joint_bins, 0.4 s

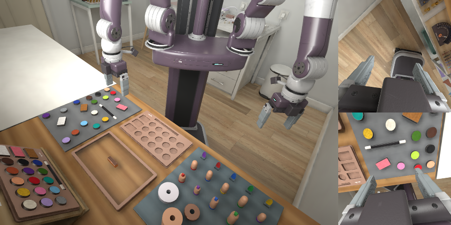R joints 41 12 28 127 0 14 3, 254 -354 833, -1 1 -100, -68 -73 0, 94. L joints 8 27 22 103 0 28 -8, 429 238 826, 0 0 -100, 0 -100 0, 94. Torso joints 633. Base. Camera 901 -189 1265, -76 7 -65, 2 100 8

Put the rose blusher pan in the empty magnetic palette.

120 135 131 123 127 123 119 146 128 128 128 128 128 128 128 255 128 128 128 128
